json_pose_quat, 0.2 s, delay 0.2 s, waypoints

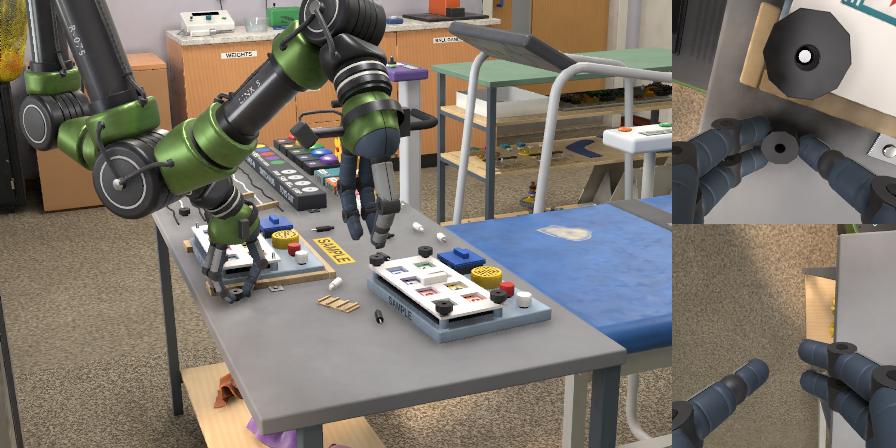R 378 -548 1074, 0 0 -100, -4 100 0, 20, tips 0 -19 145, 12 18 147, -12 18 147. L 321 -28 818, -3 -1 -100, 97 26 -3, 17, tips 0 17 145, 12 -18 146, -12 -17 147. Base. Camera 48 -1457 1387, 29 91 -30, 95 -31 -3
{"right": {"position": [0.378, -0.548, 1.074], "rotation": [0.002, -0.018, 1.000, 0.001], "gripper": 0.020, "thumb": [0.000, -0.019, 0.145], "index": [0.012, 0.018, 0.147], "middle": [-0.012, 0.018, 0.147]}, "left": {"position": [0.321, -0.028, 0.818], "rotation": [0.008, -0.609, -0.793, 0.011], "gripper": 0.017, "thumb": [0.000, 0.017, 0.145], "index": [0.012, -0.018, 0.146], "middle": [-0.012, -0.017, 0.147]}, "base": [0.000, 0.000, 0.000]}

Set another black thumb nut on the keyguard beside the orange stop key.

{"right": {"position": [0.378, -0.547, 1.074], "index": [0.012, 0.017, 0.146]}, "left": {"position": [0.321, -0.028, 0.832], "rotation": [0.009, -0.608, -0.794, 0.009], "gripper": 0.004, "thumb": [0.000, 0.013, 0.144], "index": [0.012, -0.015, 0.146], "middle": [-0.012, -0.013, 0.146]}, "base": [0.000, 0.001, 0.000]}
